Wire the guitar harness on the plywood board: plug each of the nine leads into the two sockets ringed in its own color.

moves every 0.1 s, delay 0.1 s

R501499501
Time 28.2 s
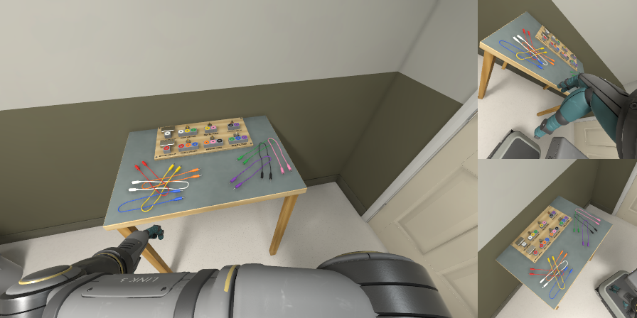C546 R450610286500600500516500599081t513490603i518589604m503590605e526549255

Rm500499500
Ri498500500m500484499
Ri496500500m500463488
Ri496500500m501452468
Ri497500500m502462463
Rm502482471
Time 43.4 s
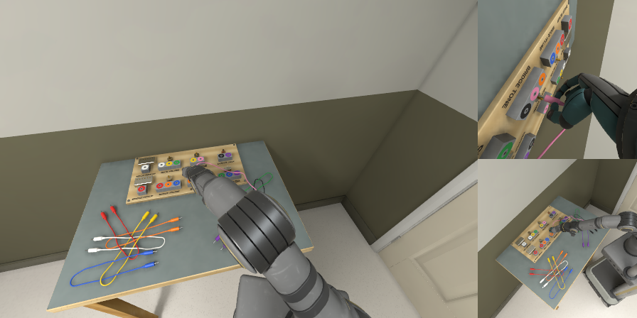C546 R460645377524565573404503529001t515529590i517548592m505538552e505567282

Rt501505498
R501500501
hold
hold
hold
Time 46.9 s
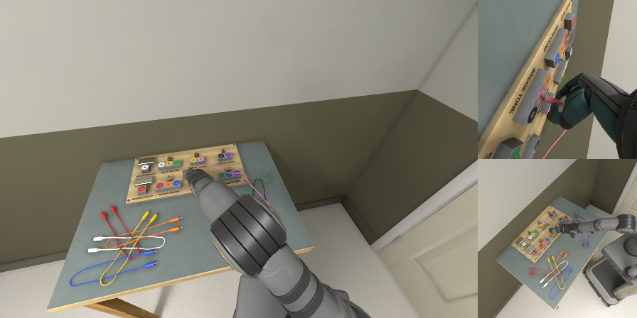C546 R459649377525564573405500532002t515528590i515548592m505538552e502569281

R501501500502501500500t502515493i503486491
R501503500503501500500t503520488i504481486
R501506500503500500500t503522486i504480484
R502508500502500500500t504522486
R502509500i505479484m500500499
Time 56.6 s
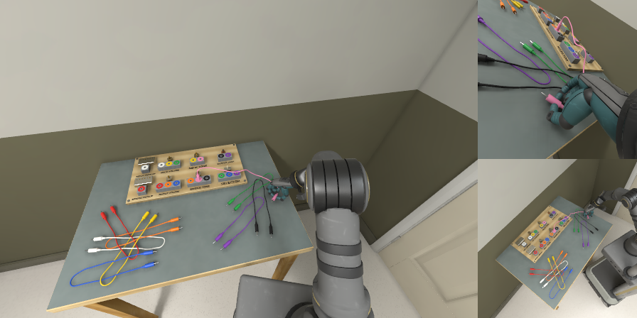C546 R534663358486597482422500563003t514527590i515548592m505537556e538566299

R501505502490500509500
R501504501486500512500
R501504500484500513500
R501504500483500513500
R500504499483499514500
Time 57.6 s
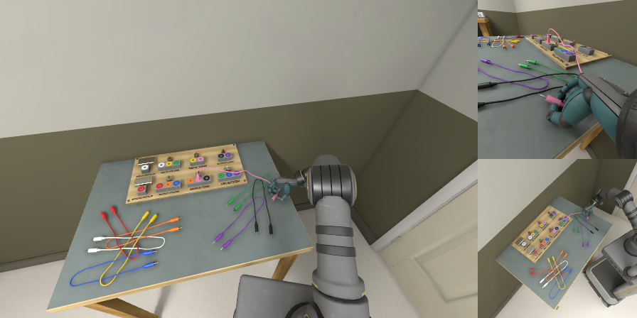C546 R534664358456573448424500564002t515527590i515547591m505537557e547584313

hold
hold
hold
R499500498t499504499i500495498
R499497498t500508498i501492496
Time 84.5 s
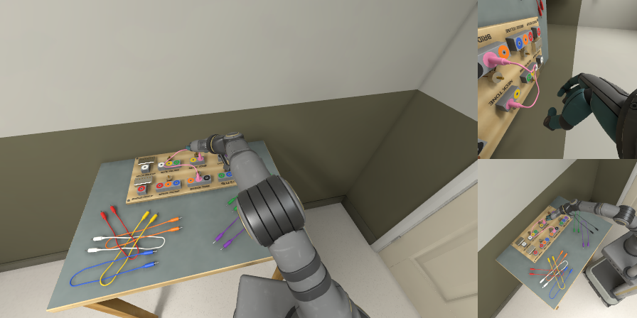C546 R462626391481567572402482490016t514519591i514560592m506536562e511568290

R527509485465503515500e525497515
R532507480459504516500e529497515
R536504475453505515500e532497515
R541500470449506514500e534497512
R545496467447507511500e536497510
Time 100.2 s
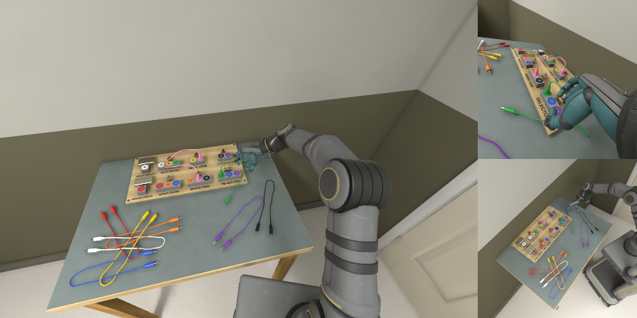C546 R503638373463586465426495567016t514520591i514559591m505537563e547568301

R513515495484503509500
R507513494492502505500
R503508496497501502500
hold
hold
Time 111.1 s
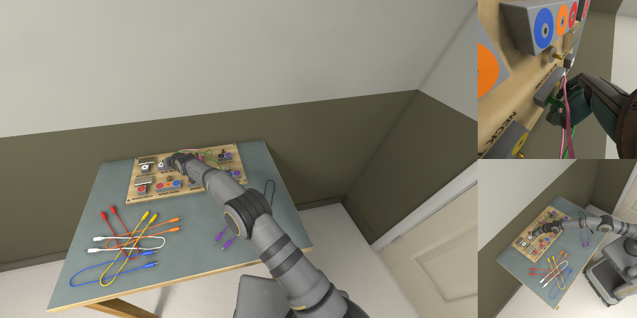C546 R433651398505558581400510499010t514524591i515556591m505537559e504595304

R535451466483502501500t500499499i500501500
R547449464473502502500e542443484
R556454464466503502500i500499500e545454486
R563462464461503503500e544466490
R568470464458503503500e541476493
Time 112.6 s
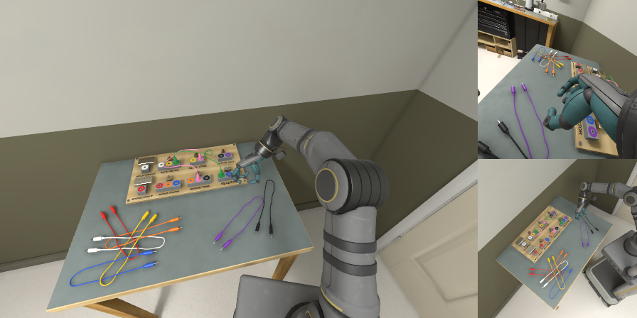C546 R508633349497586448400500506016t514519591i514560591m505536563e546568301

R541549474480501501500
R530544479487501501500
R519532485
R511522490
R505511495
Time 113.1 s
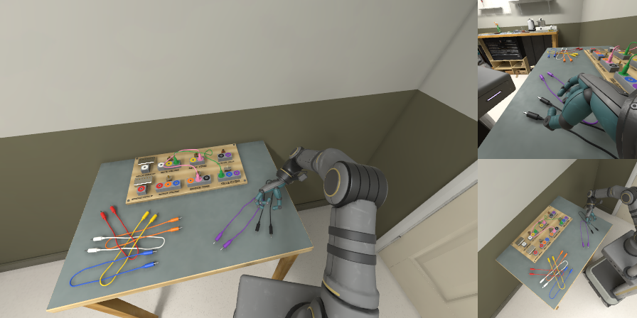C546 R525652336493567426400500509016t514519591i514560591m505536563e554577307

hold
R501501500
hold
hold
R501501495t500501500
R502504488t500506498i500495498m500500499
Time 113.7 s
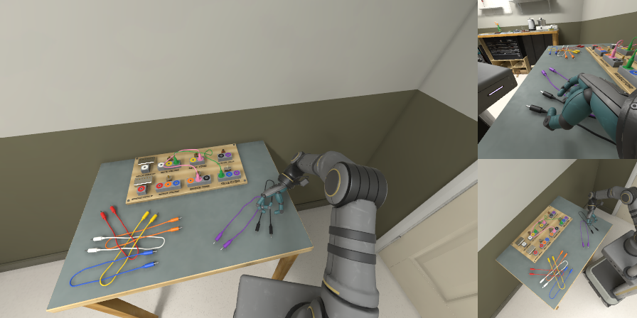C546 R526655335493567426400500509016t514519591i514560591m505536563e555578308

R504509479500499500500t500502500i500498501m499500500
R505513474t500505499i500496499m500500499
R504517476t501512496i502489496m500500498e499496498
R503517482500499500500t500500499i500498500m501500500
R501515489t500507498i501492498m500500499
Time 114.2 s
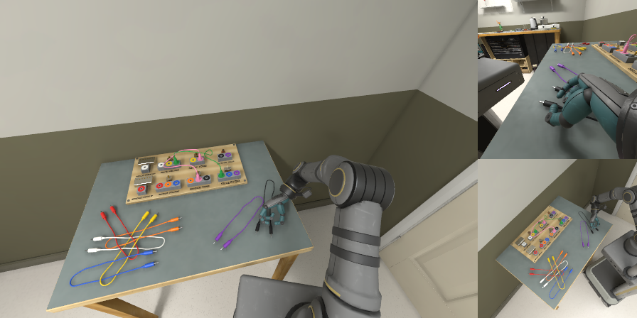C546 R527660327494567426400500508008t514525589i515554590m505536561e556576306

R500511495t500493503i499506503m500500502
R498506499t500495502
R496503500t500493502i499507502
R496501500t500497501
Rt499498501
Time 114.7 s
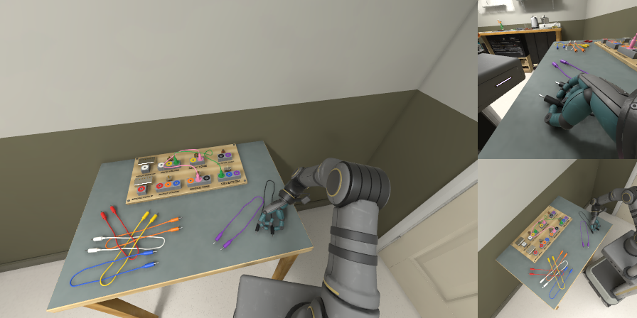C546 R527664324495567426400500507010t515523590i515555591m505536562e555577307

Ri499502501
hold
Ri499502501m499501500
hold
Rt499503500i500498501
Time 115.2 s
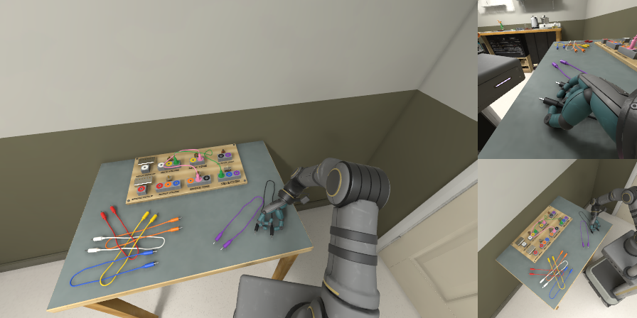C546 R526664325495567426400500507012t515522590i514556591m505536563e555577307

Rt499505500i500496501
Rt500505500m501500500
Ri501495500
Ri501495500
Rt500502500i501495500
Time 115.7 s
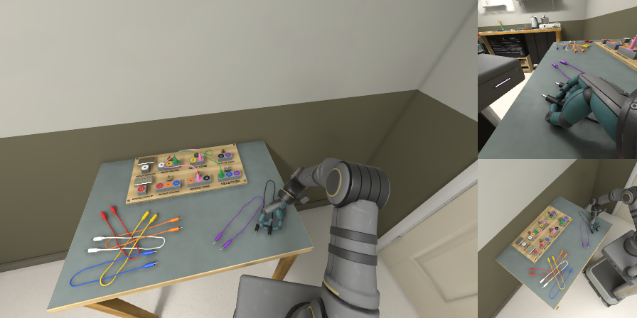C546 R526664325494567426400499507007t515526591i515553592m505537562e555577307

Rt499497500i500495500
Rt499499499i500498499
Rt500504498i501495497m500499498
R501501500t500509496i501493495m500500497
Rt500510496i501493496
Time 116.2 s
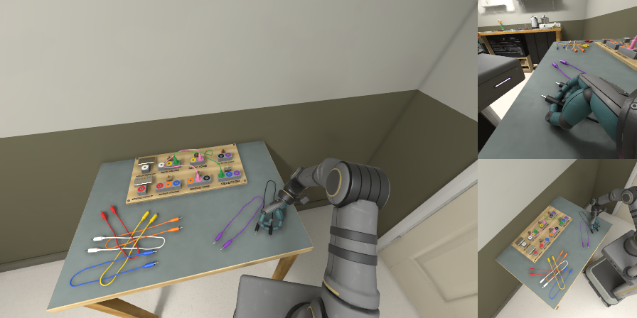C546 R526664324495567426400500507004t515526590i516548591m506537562e555577307

Rt501511496i502492496m500500497
R501500500m500500497
R501497500i501491496
R500494500i500490495m500500497
R500489500t501508497i500491495
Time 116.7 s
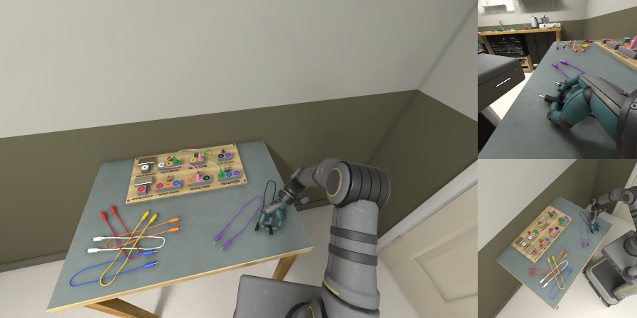C546 R526664324495567426400500507001t515529589i517548591m505538558e555577307

R500484500t500505498i501494497m500500498
R501480500t500504499m500500498
R501479500m500500498
R500485500m500500498
Rm500500498
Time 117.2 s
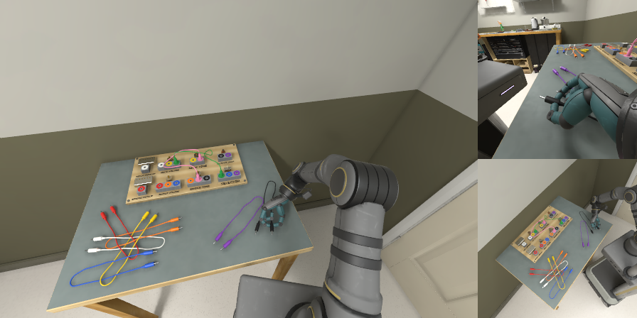C546 R526656324495567426400500507002t514528590i515548592m505538554e555573304

hold
hold
hold
R500499501
R496492504502499501500
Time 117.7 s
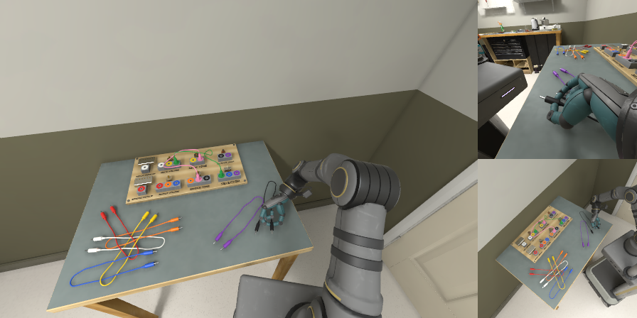C546 R526656324495567426400500507002t514528590i515548592m506538553e555572303

R489484509506498502500
R477470519513494506500
R467460527520491509500
R459456534527488512500
R454458537532486514500t501505498
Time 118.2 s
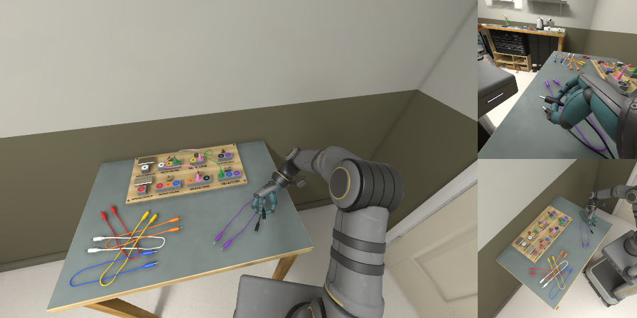C546 R519647331495576435400494501002t514528590i515548592m506538553e552568301

R453466537535485516500t501507497i501493497
R454473537536485516500i501492496
R456481536536485516500t502509496i502491495
R456487536537485515500t502510495i502490494
R457494535537486515500t502511495
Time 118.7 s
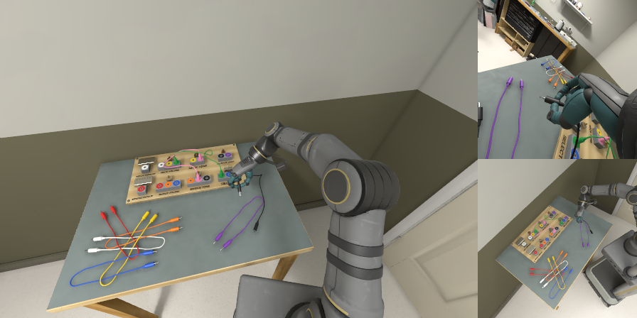C546 R499633349485597479407479471002t514528590i515547592m506538553e547565299

R456499535538486515500
R457504536538487514500
R457509537538489514500
R459516535537490513500
R463523531533492511500
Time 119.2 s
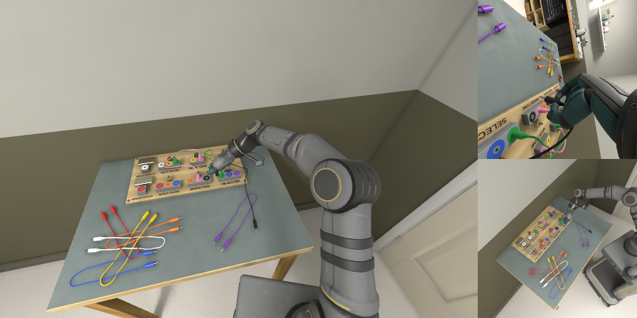C546 R476634368462586533421488439001t515529590i515547592m506538553e545569303

R472528524526495508500
R481530517517497505500e496520514
R490526509509499503500
R496519504
R500510501t501507497i502492496
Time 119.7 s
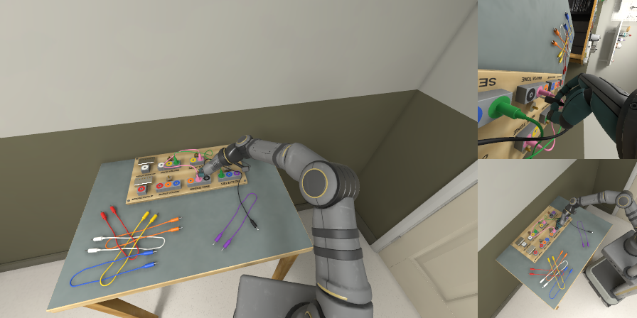C546 R466643377451569554426501432001t515529590i515547592m506538553e543578309

R501504500t501504498i501495497
hold
hold
hold
hold
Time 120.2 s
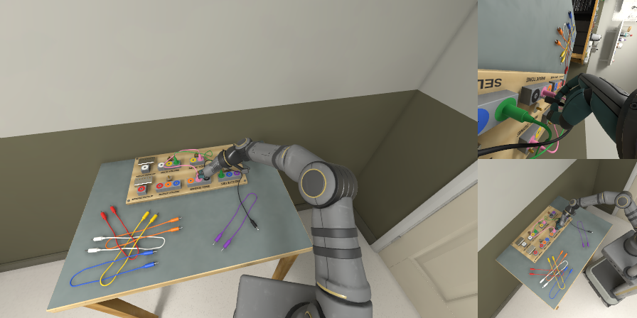C546 R465646378451568555426501432002t515528590i516547592m506538553e543580310

R501501500500501502500
R502502500501502503500
R502503500501502503500
R501504500
R501503500
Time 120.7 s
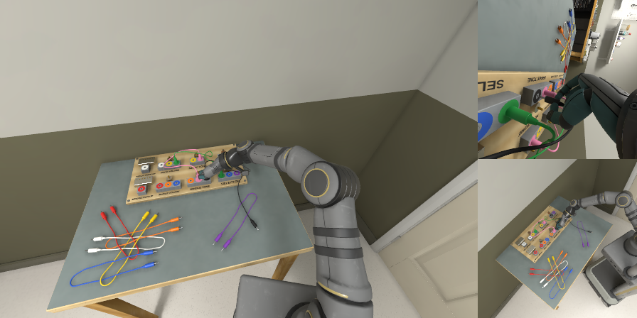C546 R466647378450566556425500434002t515528590i515547592m506538553e545580311

R500503500
R501502500
R501502500
R501501500
hold
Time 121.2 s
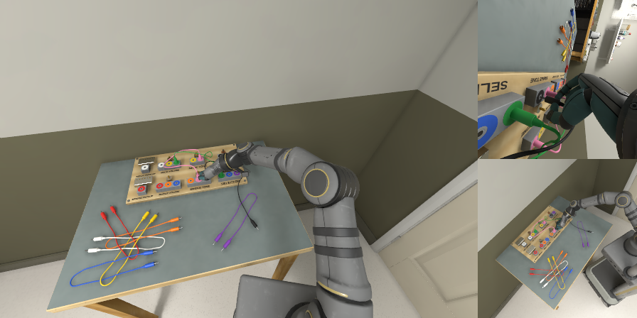C546 R465648378450566556425500434002t515528590i515547592m506538553e545581311

hold
R501501500500499499500t501508497i502492496
R501502500t501511495i502490494
R501505500500499499500
R502508501t501512495i501488493
R503510501t502514494i501486491
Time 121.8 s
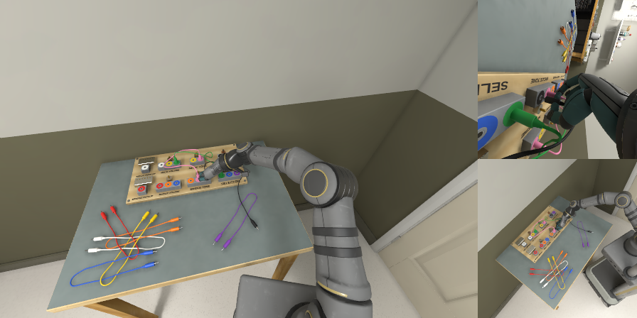C546 R465649378450567556426500433002t514529589i517548592m506538553e545581312

R503511502t503516492i502484489
R503511502t505517490i504482487
R502513502500500499500t505519489i504480486
R502512502t506521487i505479483
hold
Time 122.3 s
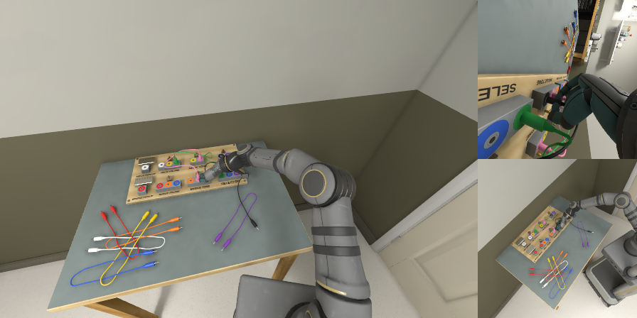C546 R465652378450567556426500433001t513529589i515548592m506538553e545583313

R502505501t505521487i505479484
R502502501
R502501501
hold
hold
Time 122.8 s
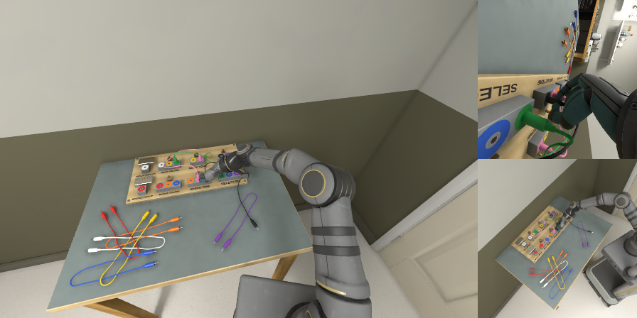C546 R466652378451567555426500433001t513530589i515548592m506538553e545583312

R502501501t504516490i504483488
R503499501t501506498i501493497
R506495497t500499500i500501500
R510489493t500498500
R516475486497499499500t500498500i500502500
R521461480492498498500t500497500i500502499
R524451477483497495500t500494500i499507499m500499503
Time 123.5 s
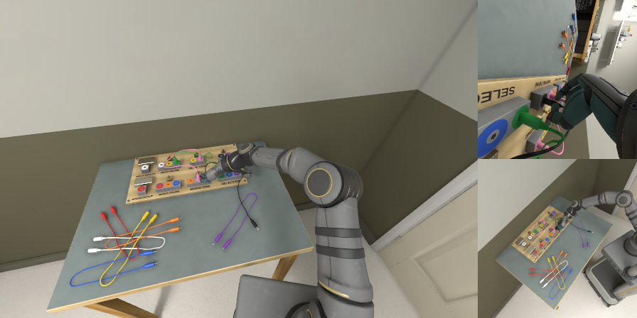C546 R468648376451568555426500433003t513528590i515550592m506538553e547579310

R525449477474496491500t500491500i499509499m500500505
R527452477467495486500t501494501m500500505
R529460476464496482500t501496501m500500505
R530471475463497479500m500500505
R531482474464498476500
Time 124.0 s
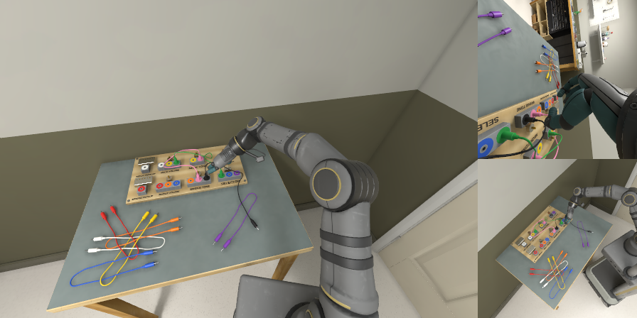C546 R479629364460589523428485432015t514520590i514559591m506537558e545570304

R531496473465498473500
R530508473467499471500m500500501
R529522473469500469500
R527534474472501468500
R525546475474501467500
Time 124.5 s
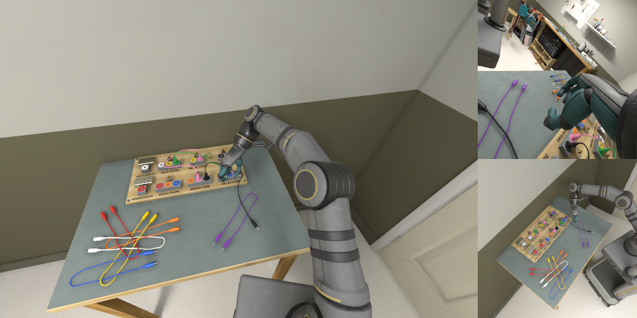C546 R492627352493597477423480439016t514519591i514559591m506537562e539577309

R522554477477501468500
R518554480483501474500
R514549485489501482500
R510536489495501490500
R507524493
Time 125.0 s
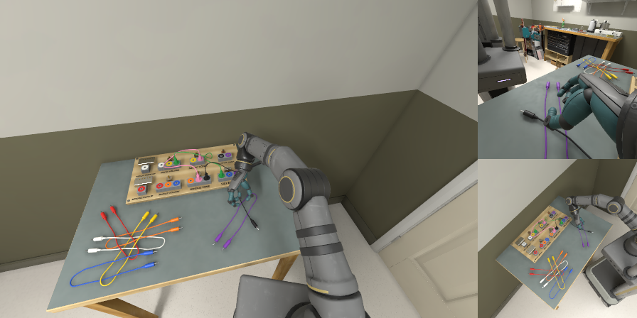C546 R504649340534576444416498446016t514519591i514559591m506537562e534588314

R504512496500500499500
hold
hold
hold
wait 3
R500499501
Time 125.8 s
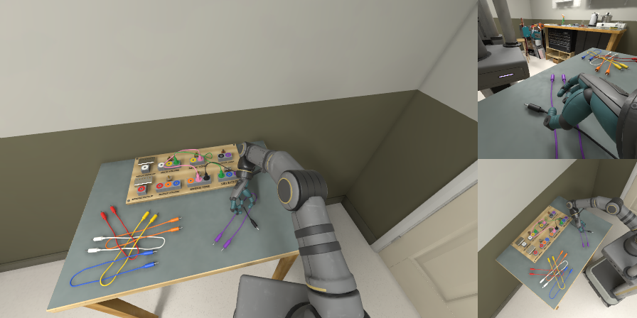C546 R505655338537573443416500446016t514519591i514559591m506537562e534590315

hold
R500499500
hold
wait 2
R504501496t500502499i500498499
R507503492t501510497i502491497m500500499
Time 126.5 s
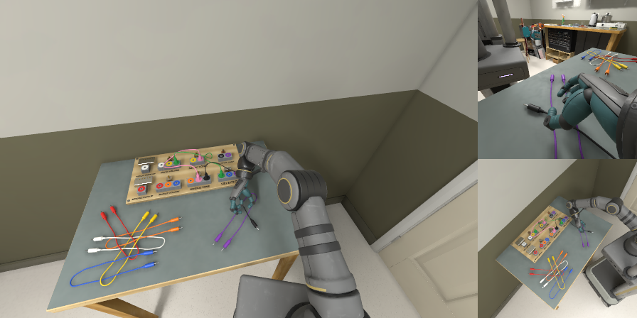C546 R505655339537573443416500446016t514519591i514559591m506537562e534590315

R512508485t500503499i500498499m500499500
R516512480t501510497i502491497m500500499e505485494
R516516480t500497502i499503502m500500501
R513518484
R508516490
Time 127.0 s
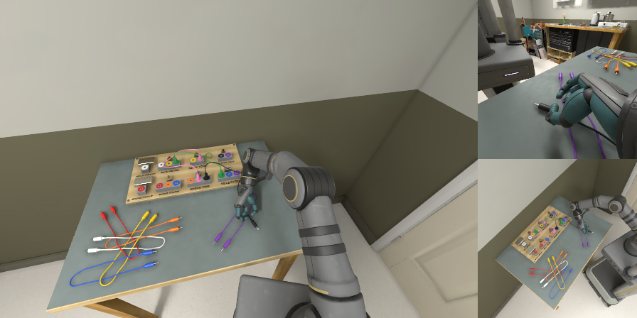C546 R510659332537573443416500446004t515527588i516552589m506537561e536585313

R504512495
hold
R501502500
hold
hold
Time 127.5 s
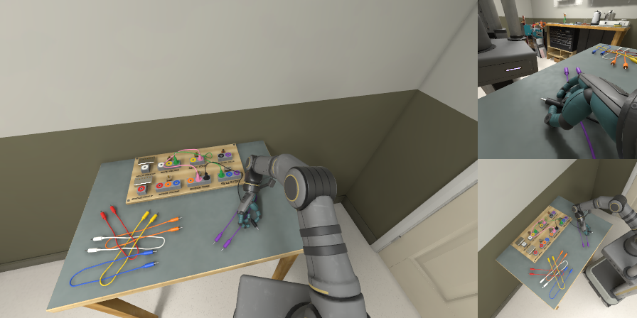C546 R512664330537573443416500446012t515522591i514557591m506537562e537585313

Rt499500500
Rt500505500i501495500
hold
hold
Ri500495500
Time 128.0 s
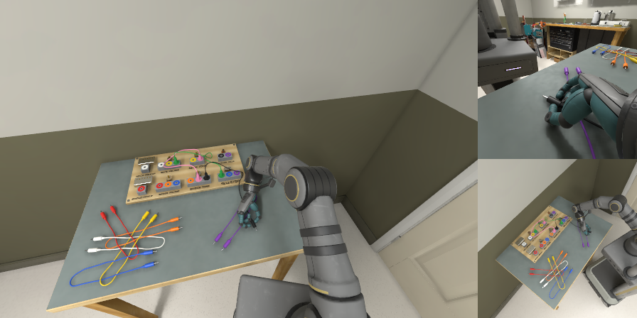C546 R512664330537573443416500446006t515526591i515553591m505537563e537585313

Ri500495500
Rt499500500i500495500
Rt499500499i500498499
Rt500506497i501494497m500500498
Rt501511495i502490495m500500497
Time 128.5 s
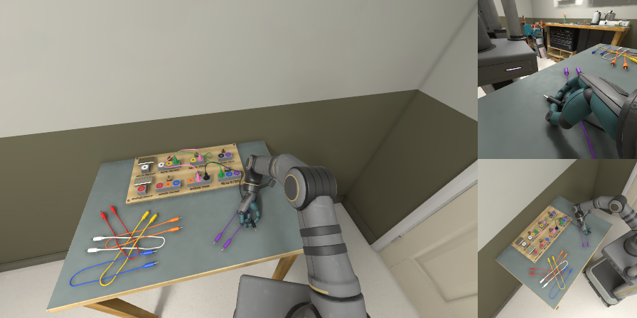C546 R512664330537573443416500446004t515526591i515549592m506537562e537585313

Rt501511495i502490495
Ri502490495m500500497
Rt501511495i502490494
R501499500m500500497
R502496500
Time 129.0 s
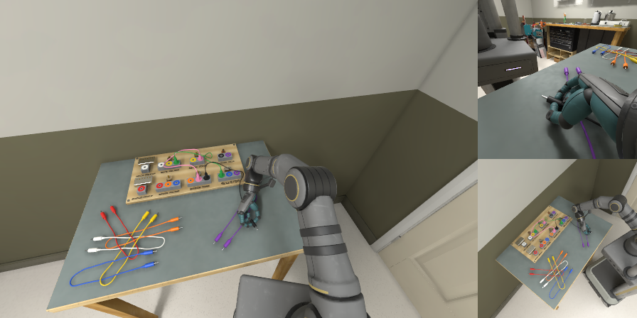C546 R512664330537573443416500446002t515528590i516547592m505538559e537585313

R502491500
R502486500t500507497i501493496m500500498
R501482500t500504499i501495498m500500498
R500479500m500500498
R500482500m500500498
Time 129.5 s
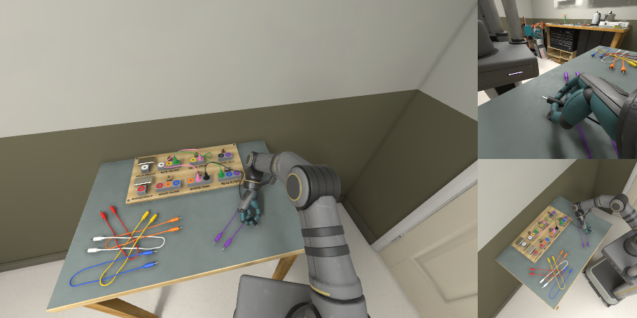C546 R512660330537573443416500446002t514528590i515547592m505538556e537583312

R501489500m500500498
hold
hold
hold
R500504500
R500508500
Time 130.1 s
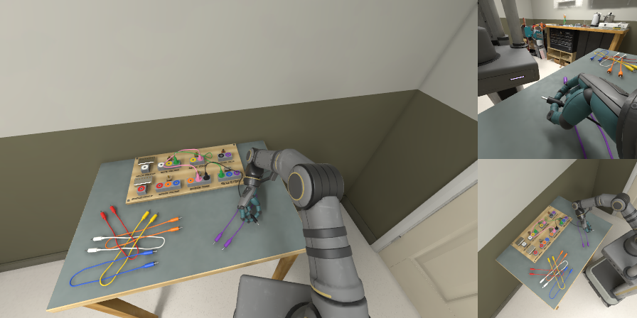C546 R512655330537573443416500446002t514528590i516548592m505537553e537581311

R501515500
R501519500
R501518500
R501513500
hold
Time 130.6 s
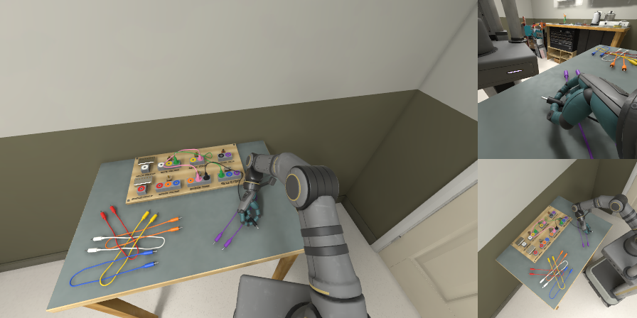C546 R512661330537573443416500446002t514528590i516548592m505537553e537584313

hold
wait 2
Rt500503499i500497499
Rt500501500i500499500
Rt500499500i500501500
Rt500498500i500502500
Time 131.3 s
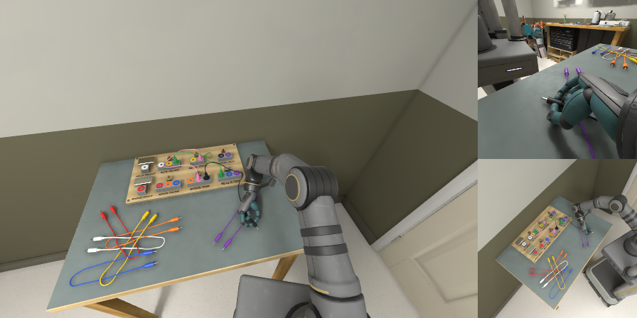C546 R512663330537573443416500446003t514528590i515548593m505537553e537585313

Rt500497500i500502499
Rt500497500i500503499
Rt500492500i499510499m500499503
Rt500494501m500500505
Rt500496500m500500505
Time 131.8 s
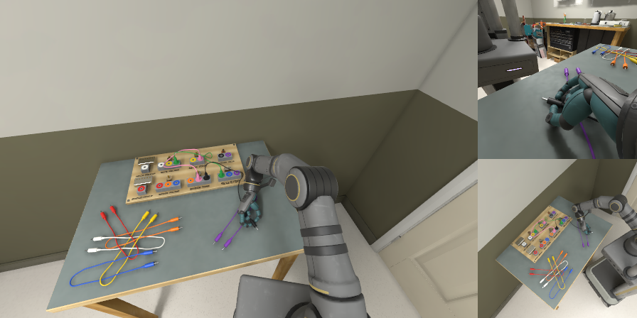C546 R512663330537573443416500446009t514523590i515553592m505537554e537585313

Rm500500505
R500496501m500500504
R499490503m500500504
R494484509
R488480519
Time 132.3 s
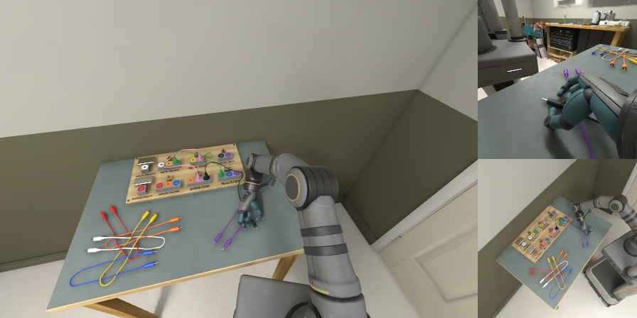C546 R512662330537573443416500446016t514519590i514560592m505537561e537585313

R484481524
R486486522
R491493514
hold
R499499502
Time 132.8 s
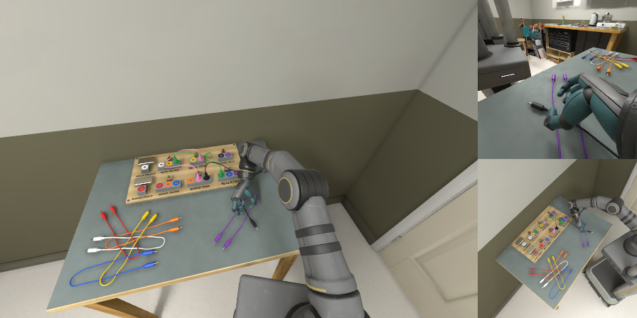C546 R506655339537573443416500446016t514519590i514560592m505537562e534590315

hold
hold
hold
R504501496500499500500t500501500i499499500
R507503492500498500500t500504499i500495498m500500499
R511508485500495500500t500501500i500499500m500499500
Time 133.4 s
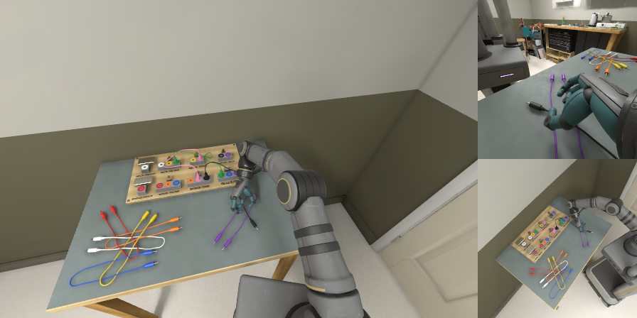C546 R506655339537573443416500446016t514519590i514560592m505537562e534590315

R514514481500492500500t501505499i501495499m500500499
R513517482500492500500t501500501i500500501m500500501
R511518486t500501500i500497500m499500500
R506515492500498500500t500499501i500501501m500500501
R504511496500499500500
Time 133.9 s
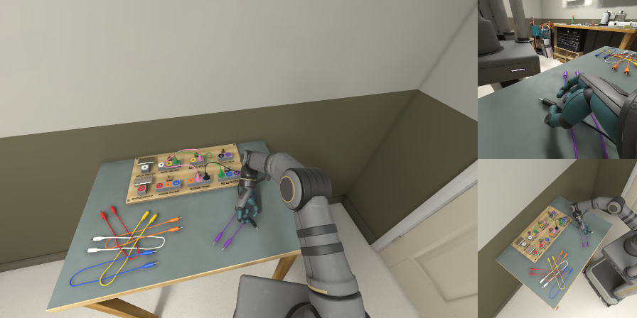C546 R511661332542573446421500439011t514523590i515556591m505537562e535587314

hold
hold
hold
Rt500505500i500495500
hold
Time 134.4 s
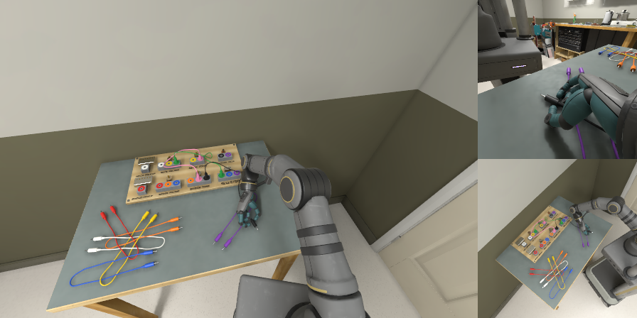C546 R512664331542573447422500438011t515522591i515556592m505537563e535588314

Ri500495500
Ri501495500
Ri501495500
Rt500502500i501495500
Rt500500499i500497499
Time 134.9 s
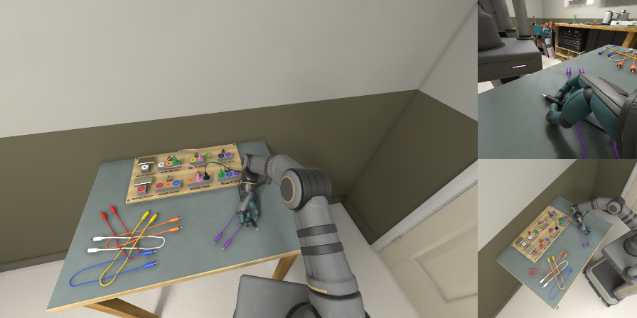C546 R512664331542573447422500438003t515527591i516549592m505537563e535588314

Rt500506497i501493496m500500498
Rt501510495i502489494m500500497
Rt501511495i502489494
Rm500500497
hold
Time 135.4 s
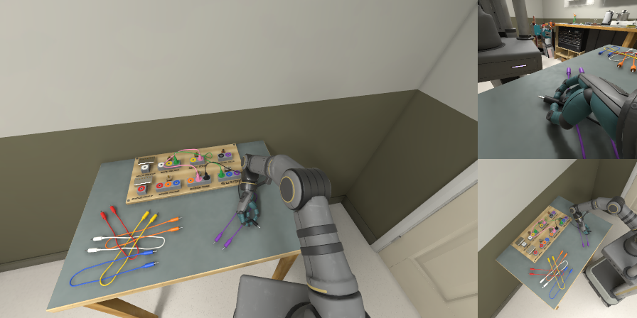C546 R512664331542573447422500438002t515528590i518547592m505537560e535588314

R501499500t501511495m500500497
R501496500
R501492501
R501487500t502508497i499492496m500500497
R501483500t502505498i498495497
